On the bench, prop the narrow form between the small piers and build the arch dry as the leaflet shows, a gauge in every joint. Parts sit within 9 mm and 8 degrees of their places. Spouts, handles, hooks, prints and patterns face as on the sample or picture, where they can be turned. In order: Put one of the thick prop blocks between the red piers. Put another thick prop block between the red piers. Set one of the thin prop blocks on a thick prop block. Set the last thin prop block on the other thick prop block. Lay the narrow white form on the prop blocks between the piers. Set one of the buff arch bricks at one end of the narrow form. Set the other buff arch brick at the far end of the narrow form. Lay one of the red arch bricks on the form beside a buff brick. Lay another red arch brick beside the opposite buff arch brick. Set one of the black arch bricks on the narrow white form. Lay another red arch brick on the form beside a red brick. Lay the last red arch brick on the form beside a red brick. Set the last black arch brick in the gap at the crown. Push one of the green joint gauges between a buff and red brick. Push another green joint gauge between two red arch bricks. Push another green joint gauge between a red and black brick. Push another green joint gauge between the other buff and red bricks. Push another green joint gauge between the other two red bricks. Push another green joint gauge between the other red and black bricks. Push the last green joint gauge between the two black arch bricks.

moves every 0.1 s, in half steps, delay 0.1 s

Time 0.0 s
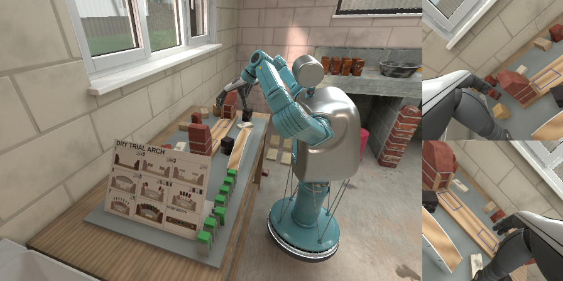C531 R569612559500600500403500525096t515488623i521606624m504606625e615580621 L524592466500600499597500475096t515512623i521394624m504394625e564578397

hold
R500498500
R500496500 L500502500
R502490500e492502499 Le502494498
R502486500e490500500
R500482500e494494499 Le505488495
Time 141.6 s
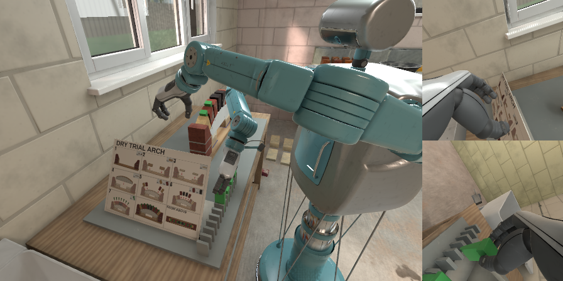C531 R508631381471595509467499406025t515527624i521566625m504566625e529568470 L475568393505592539599501485050t515485624i521421625m504421625e545533316

Rm500493498
Rt502522493
hold
hold
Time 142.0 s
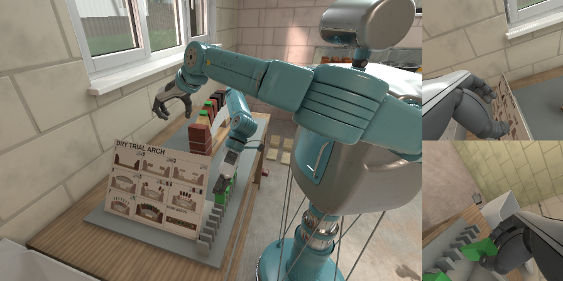C531 R508631381471595509467499406024t515527624i521566625m504567625e529568470 L475568393505592539599501485050t515485624i521421625m504421625e545533316

R500482500t502520494
R500460500
R500432500
R500410500
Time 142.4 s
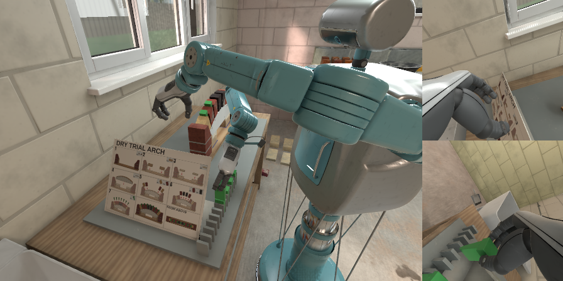C531 R508623381471595509467499406024t515527624i521566625m504566625e528564471 L475568393505592539599501485050t515485624i521421625m504421625e545533316

R501398504e504432510
R500394512t501519495i499487496m501494498
R499396529502500498500
R497402545
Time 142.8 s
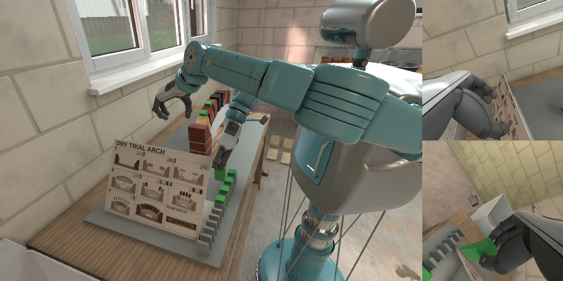C531 R508600384471595510467500406024t515527624i521566625m505567625e530550475 L475568393505592539599501485050t515485624i521421625m504421625e545533316

R496414561502500500500
R497426576502500500500
R497442588504500499500e531474578
R494456598e536486583
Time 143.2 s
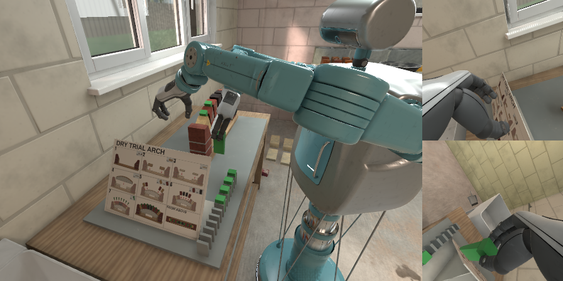C531 R507584399471595511467501406024t515527624i521566625m505567625e535543489 L475569393505592539599501485050t515485624i521421625m504421625e545533316

R495470604502500498500e543496588
R496480606504500497500
R496488606
R494490607504500497500t502518495
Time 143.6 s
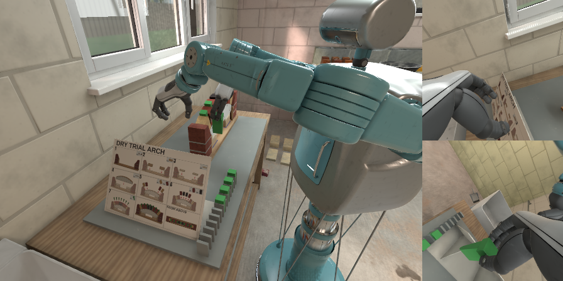C531 R506579422472595512467503405024t515527624i521566625m505567625e545544508 L475568393505592539599501485050t515485624i521421625m504421625e545533316

R494494609i500488497
R494494609504500499500
R496492608504500499500
R496490608e563512550
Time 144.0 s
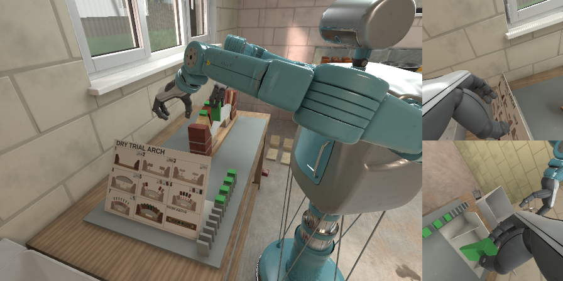C531 R505577446473595514468505405025t515527624i522566625m505567625e558549522 L475568393505592539599501485050t515485624i521421625m504421625e545533316

R494492609504500497500
R494492609
R494492607504500499500t502517495m500495498
R494492609504500499500
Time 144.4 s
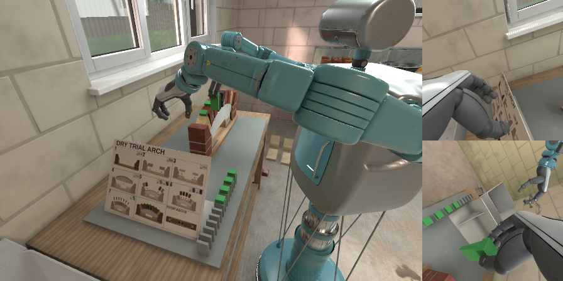C531 R504575469474595515468507405025t515527624i522566625m505567625e571552530 L475568393505592539599501485050t515485624i521421625m504421625e545533316

R496492608
R496492608504500497500
R496492608
R494492607504500499500
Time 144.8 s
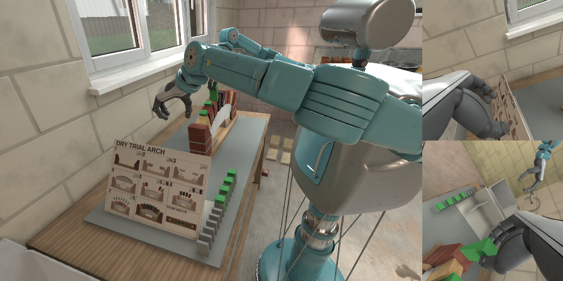C531 R504574493475595517469508405025t515527624i522566626m505567625e579555534 L475568393505592539599501485050t515485624i521421625m504421625e545533316

R494496607
R496500608504502499500
R496506608e510496500
R496514606504500499500
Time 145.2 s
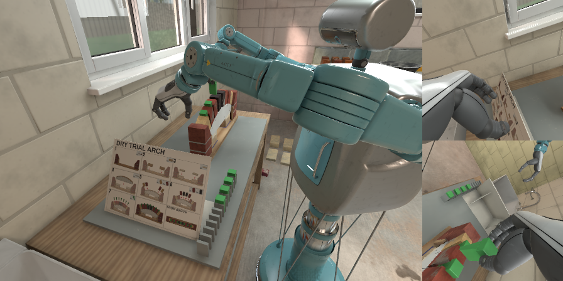C531 R503574516475595518468510406025t515527624i522566626m505567625e582555535 L475568393505592539599501485050t515485624i521421625m504421625e545533316

R498528598
R500544583
R499546555
R499540529
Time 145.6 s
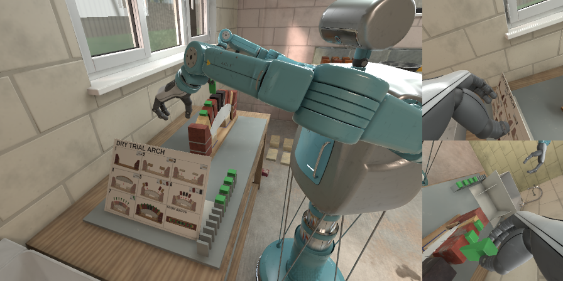C531 R502582534475595519469511406025t515527624i522566626m505567625e583557535 L475568393505592539599501485050t515485624i521421625m504421625e545533316

R500522510
R500508502502500500500
hold
hold
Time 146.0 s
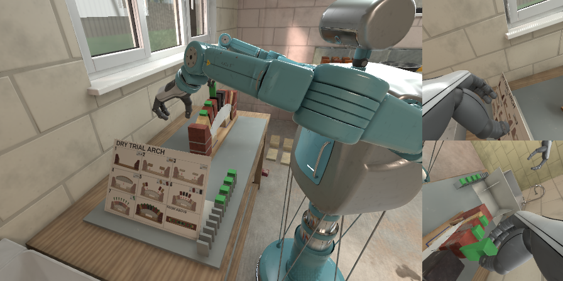C531 R502585535476595520469512406025t515527624i522566626m505567625e583557536 L475568393505592539599501485050t515485624i521421625m504421625e545533316

R500506500500504498500
R498516500502506498500
R501536504502504498500
R503554506
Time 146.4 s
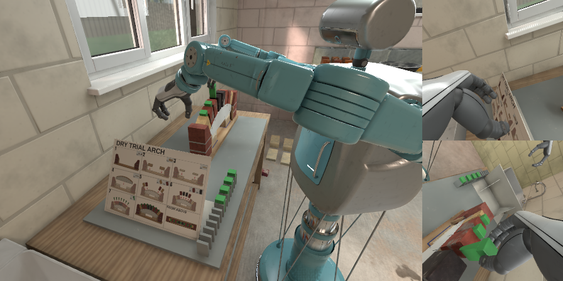C531 R502589536477595521466513407025t515527624i522566626m505567625e584558536 L475568393505592539599501485050t515485624i521421625m504421625e545533316

R503562508
R501558508
R501544506
R503528504t502513497i499491497m500496499
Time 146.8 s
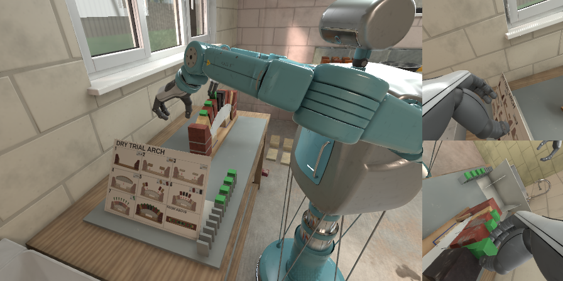C531 R503601537478595521466513407025t515527624i522566626m505567625e586560537 L475568393505592539599501485050t515485624i521421625m504421625e545533316

R502512502t501504499i500497499m500499499
Rt500499500i500501500m500501500
Rt500499500m500502500
R500496500t500499500i500502500m500502500
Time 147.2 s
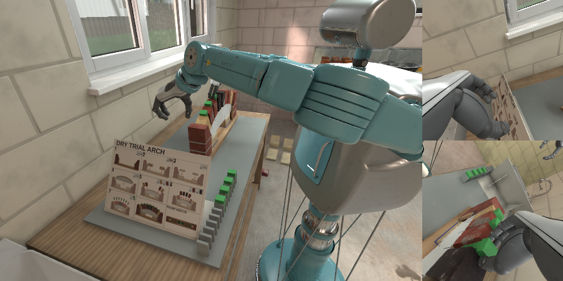C531 R503602537478595521466513407028t515524624i522567625m505568625e587561537 L475568393505592539599501485050t515485624i521421625m504421625e545533316

R498480498t500498500i500503500m500503500
R499462492i500503500
R506450477t500496500i500506500m500505500
R515448459498500500500
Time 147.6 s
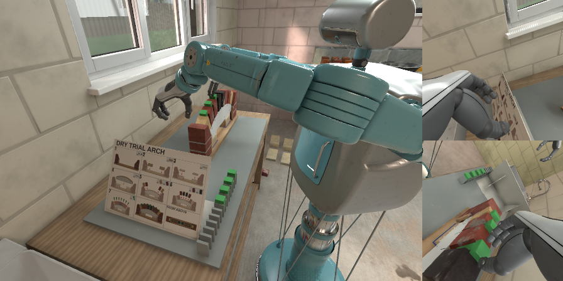C531 R503595535477595521466513407033t515522624i522571626m505571625e587560537 L475568393505592539599501485050t515485624i521421625m504421625e545533316

R532468436498500498500i500503500
R546494415498500498500
R553516408m499500500
R553526408496500499500
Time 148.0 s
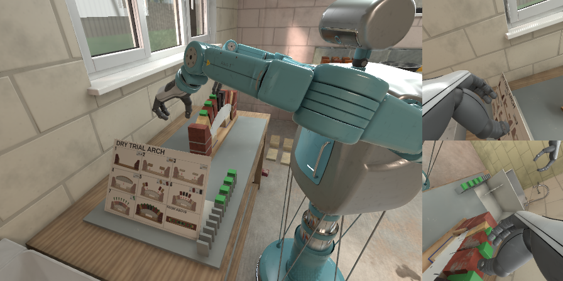C531 R512592519478595521466512407039t515520624i522574625m505574625e596560538 L475568393505592539599501485050t515485624i521421625m504421625e545533316

R553534408e543510505
R553540408496500499500e537512504
R552544410494500499500e533508503
R549544408494500499500e523504502
